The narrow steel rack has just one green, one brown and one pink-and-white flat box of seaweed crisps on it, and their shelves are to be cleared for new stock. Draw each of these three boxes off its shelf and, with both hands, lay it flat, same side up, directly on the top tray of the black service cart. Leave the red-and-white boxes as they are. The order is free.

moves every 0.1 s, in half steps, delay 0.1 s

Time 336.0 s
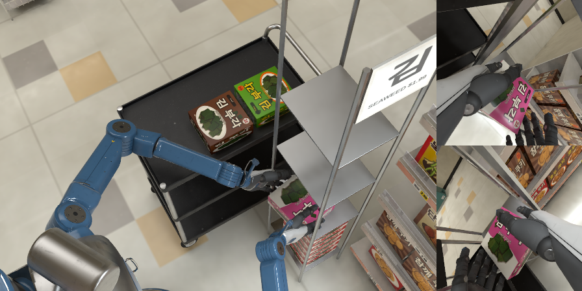C562 R536975433489535593579560487071t598624623i549708632m509725636r468710633l430677615e516940270 L537975441574534442471439426069t597376623i549294635m508276638r467290632l430324616e377924485

R466498486m499498502 L495494503
R466496486503498501500r499501498 L496494502497504499500
R471496488504496503500 L496494500497504499500
R483498493m500500501 L497496499
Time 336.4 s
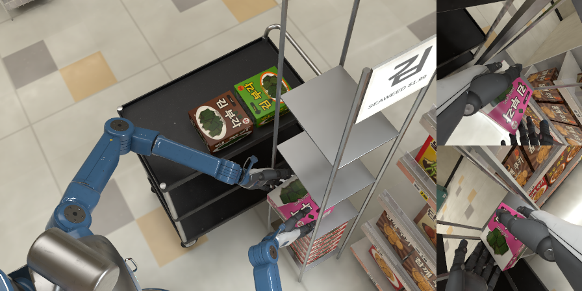C562 R529975430487534593579561489070t598624623i549708632m508723638r467711631l430676616e515943266 L536974442573532439468438429069t597376623i549294635m508276638r467290632l430324616e375922486

Rr500502496
R499498498 Lm500501501
Rr500503495
Rr500503494
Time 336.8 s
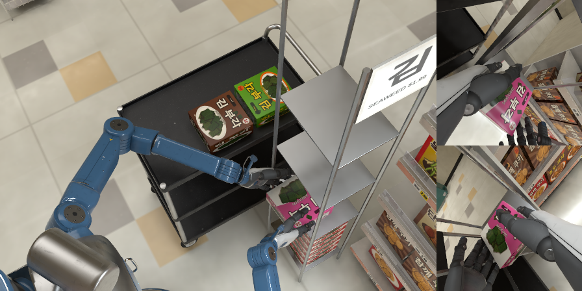C562 R528975430486533593578561490070t598624623i549708632m508723639r467710633l430676616e514943265 L536974442572531439467438429069t597376623i549294635m508276638r467290632l430324616e375922486

Rr500504493
R499496498r499505492 Lm500502502
Rr499505491
Rr499505490
Rr500505491
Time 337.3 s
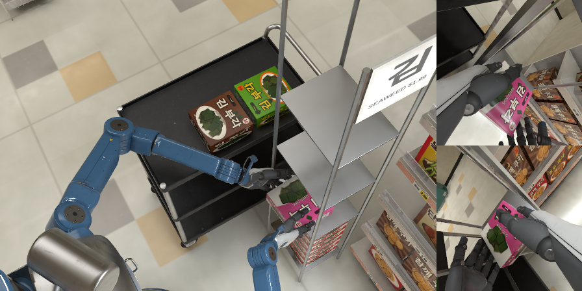C562 R528975430486533593578561490070t598624623i549708632m508723639r467712630l430676616e514943265 L536974442572531439467438429069t597376623i549294635m508278639r467290632l430324616e375922486

Rr500502496
R498498496m500501499r500499502
R504498487r500498503e505492493 Lm499500501
R514498475m499500500r500498502e508486480
R529498486 Lm499500500
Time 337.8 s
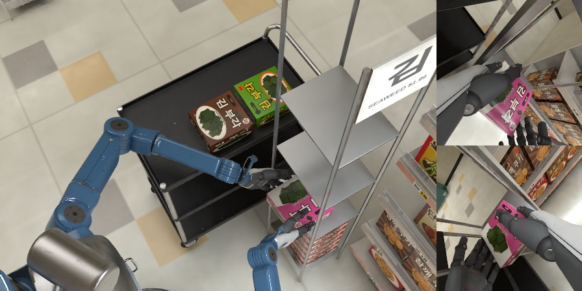C562 R528975429486533593578561490070t598624623i549708632m508723639r467711631l430676616e515942264 L536974442572531439467438429069t597376623i549294635m508278639r467290632l430324616e375922486

R535498507500500500500m500500499
R539496525 Lm501499499
R541498529499502498500 L499498498m501495493
R540498527
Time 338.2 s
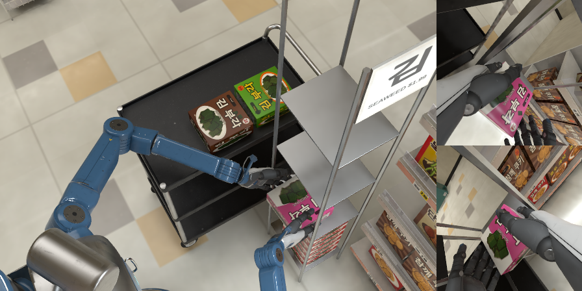C562 R535975430485533593578562491068t598624623i548707633m508720643r467710632l430676616e516940265 L536974442573532439467438429068t597376623i549294635m507280642r467290632l430324616e375921486

R536498522497502499500 Lm500498497
R525496514 Lm500501500
R513496503499502498500
R503498496499502498500
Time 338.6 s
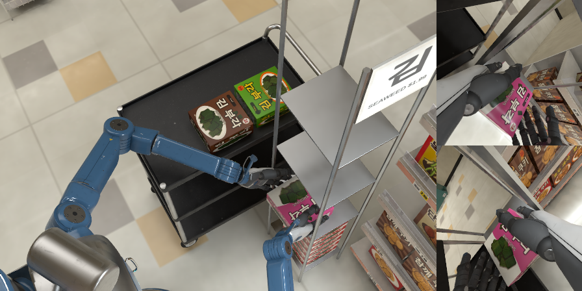C562 R542975435486533593578561490068t598624623i549707632m508719644r467710632l430676616e518938271 L536974442572531439467438429068t597376623i549294635m508278640r467290632l430324616e375921486

L500496496m500495493
Ri500499501m500503496r501496505l500498503 Li500499499m500496495r500502502l501502503
R497496495503496501500i499494507m500498502r501493510l501494508 L499496494499500498500i499504504m500497496r501506507l502505507
R495492494506490504500i499493508m500497503 L501496493496502497500i499505505r501506507l502506507
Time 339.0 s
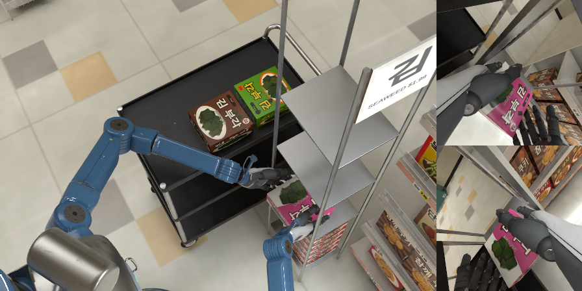C562 R542975436487534593579561489068t598624623i549707633m508719644r467709633l430676616e518938271 L536974442572531439467438429069t597376623i549294634m508278640r467290633l430325617e375921486

R493492495506488504500i499495507l501496505 L500496491496502497500i499504505r501505506
R494492496507488505500t499501500i500502498m500505493r500500499l500502498 L502494490496502497500i500499499m500501501r500502503l499499499
R494492501t497502499i501503497m500505494r500500499l500502497 Lt498498500i500499499m500501502r500503504l499500500
R494492501506494504500t494504499i500500499m500503496r500499500l500501499 L504494489t495496499i501500500m500502502r500504505l500501501
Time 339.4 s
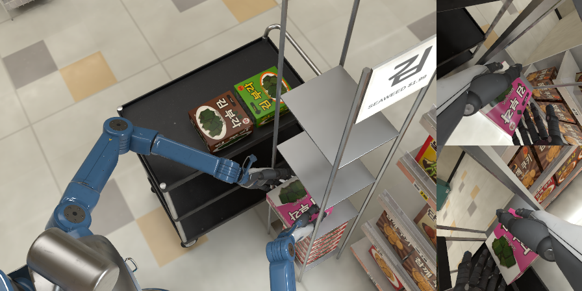C562 R541974435481531593578562495064t598624623i548702639m508717647r468705640l431672622e519937268 L536974442572531438466437430067t597376623i548298639m508277639r468292636l431328621e374922486

R493490499t494504498i500501498m500500499 L499492489t492494498i500501501m500502503r501506507l501502503
R490484498t493505498i500498502m500500499l500498502 L496486488t495496498i500503503
R489476496t494504498i500497504m500497504 L495478485t495497498m500503504r501505506l501502503
R487472496t495503498i500496504m500495506 L494474483496504496500t496497498i499503504
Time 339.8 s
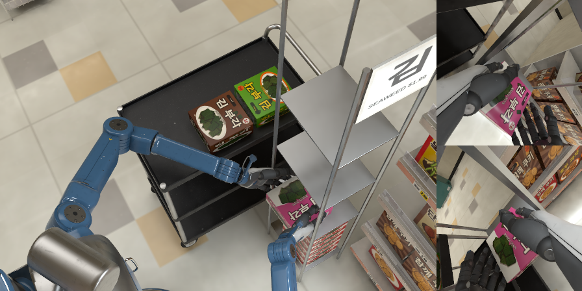C562 R541973434479530593578563497060t591629621i548702639m508719643r467705639l431672621e519936268 L535973442573531439467437429061t591370621i548299640m508278640r467293636l431328621e374921486

R487478497r501499501l501498502 L496478484t496498499i499504505m500502502
Rt498501499i499500500l501498503 Lt497498499
Ri499497503r501499501l501497503
Rl501497503 Lt498499499m500503503
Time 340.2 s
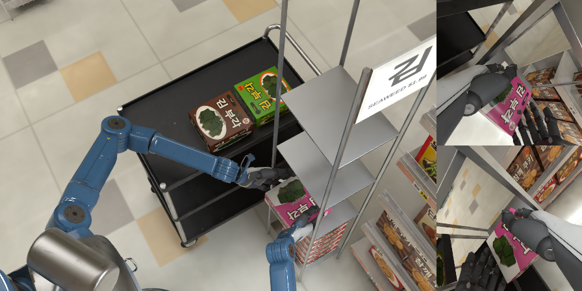C562 R540970433480531593578563496054t586632619i547698643m508717646r467704640l431670623e520935267 L534970441572531438467437430055t586368619i547303645m508279640r467293637l431328622e373920487

Rm499497504r502500500 Li500501500m500503504
R490494503t499501500i501501500m499497503l500499502 L500492487
R478492496m499496504l500499502 L486490480i500502501m500504505
R461490484i500498501m499497503 L470488471i499504504
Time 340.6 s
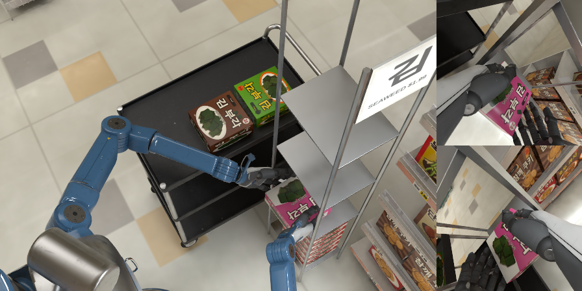C562 R540970433480531593578563496052t585633619i547696646m508716647r468703641l432669624e520935266 L534970441572531438466437430054t584367618i547305646m508279641r467293636l431328622e373920487

R445486474m499497504e492510475 L453486461i499505505e469500505
R433484469m499496504e492512470 L442484455i499504504m500503503e462496504
R422484465i499497503e487516469 L430484450i500503503m500502503l500501501e453498504
R414482463i499495505e484518468 L425482448t513509504i502490490m500505507r501504505l500499498e446498505
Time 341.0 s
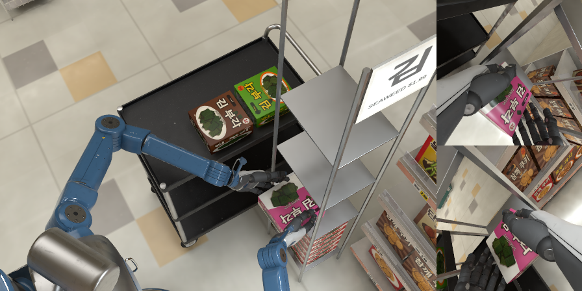C562 R531968428480531593578563496050t584634619i547693647m508715648r468703642l431669625e518937261 L525968436573531439467438429051t584367618i546310651m508280642r467294637l431329622e365920488

R410478463m500496504e484518468 L419478446m500506508r501505506l500499499e444494504
R408476463i500497503m500496505e484518472 L418476447t509506503m500506507r502506507l500502501e442488505
R407472466i500497502e484518477 L417474450t504502501l500503503e439482504
R407468471e484516481 L417472455r502506506e437476505
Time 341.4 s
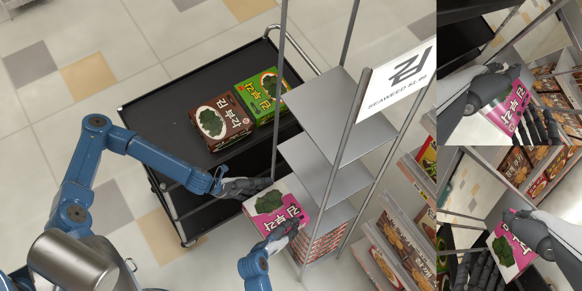C562 R514965419481531593578563495047t584634619i546689652m507715648r468703642l431669625e515940255 L508964428573531439467438429063t596375622i548300641m508281644r468295639l431328622e353918489

R408462477508494503500i500498501m501496504r500501498e484516490 L416464462m501506506r502506506e436464505
R409456488509494504500i499496503e487516502 L417456472m501507507r502506506
R421444508510494506500e496512527 L430446495m500508508
R437434531512494505500l501499501e503506550 L447436520m500508508r501506506
